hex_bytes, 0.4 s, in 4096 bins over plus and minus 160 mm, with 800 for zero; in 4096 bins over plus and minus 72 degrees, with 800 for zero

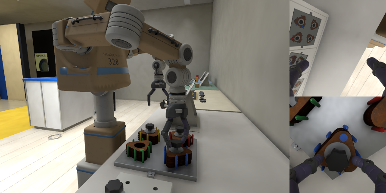R 113 264 560, 0 100 0, 85 0 53, 49, tips 0 -33 146, 0 32 146. L 86 217 1012, 0 100 0, -99 0 -12, 102, tips 0 60 146, 0 -59 147. Base. Camera 352, 0 17 99, 100 0 0

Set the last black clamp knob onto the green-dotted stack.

7D878167A7FF8007799CD80080080080080080080080080080080080030D800800800800800800800800800
